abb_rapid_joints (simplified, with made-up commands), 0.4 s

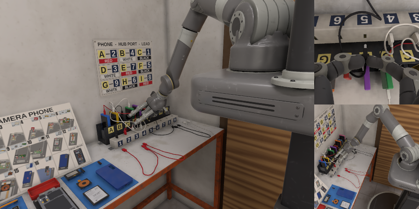R joints 40 63 19 101 -19 -15 -94, 701 -201 885, 60 4 -80, 5 100 8, 1, tips 0 -15 157, 30 126 156, 0 9 159, -30 123 158. Torso joints 926. Base. Camera -108 535 1267, 68 -68 -27, -72 -70 -4
MoveAbsJ [40.0,63.2,19.4,100.5,-18.8,-15.0,-94.0], v10, fine, tool0;
g_MoveTo 1.1;
Set_thumb [0.0,-15.4,157.3];
Set_index [30.3,126.2,155.6];
Set_middle [0.0,9.0,159.5];
Set_ring [-30.3,123.3,158.3];
Set_torso [926.1];
Set_base [0.0,0.0,0.0];

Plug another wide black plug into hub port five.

MoveAbsJ [38.6,66.4,18.9,96.5,-19.1,-14.5,-93.8], v80, fine, tool0;
g_MoveTo 0.0;
Set_thumb [0.0,-2.0,149.0];
Set_index [30.3,126.3,155.7];
Set_middle [0.0,-12.1,146.1];
Set_ring [-30.3,123.5,158.5];
Set_base [-0.1,0.0,0.0];
